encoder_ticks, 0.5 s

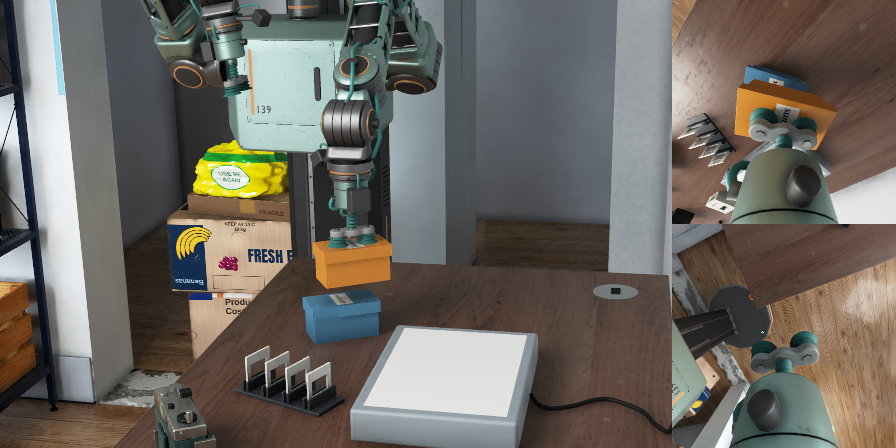R joints 142 3 66 92 52 -52 98, 457 46 1071, -2 15 -99, 100 4 -2, 40. L joints 123 5 -9 70 -8 -53 37, 666 335 877, 0 0 -100, -64 77 0, 0. Torso joints 572. Camera 2211 938 1386, -89 -36 -28, -37 93 -3
3665,2078,2796,3099,2641,1459,3166,40,3450,2107,1942,2839,1955,1440,2465,0,572

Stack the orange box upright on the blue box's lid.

3665,2078,2797,3100,2641,1460,3166,40,3406,2093,1957,2814,1957,1462,2464,0,572
